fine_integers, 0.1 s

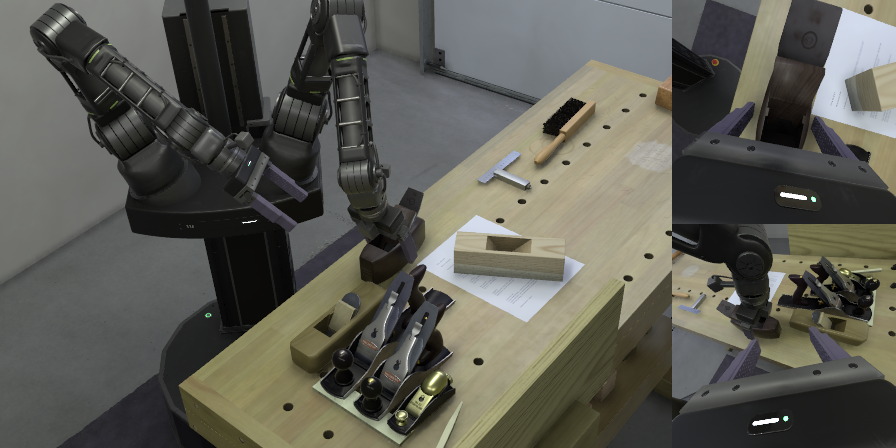R 390 180 210, 19 71 -68, 97 -25 0, 84. L 332 370 40, -26 22 -94, 67 75 -1, 98. Camera 1860 284 1349, -78 -1 -63, 5 100 -8
38952,17979,20969,-19814,-15304,-8667,8394,33246,37018,3976,-10017,-26228,-1691,9792

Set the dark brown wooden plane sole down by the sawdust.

38950,17976,20969,-19814,-15310,-8669,8394,32935,37220,2927,-10035,-26303,-1712,5792
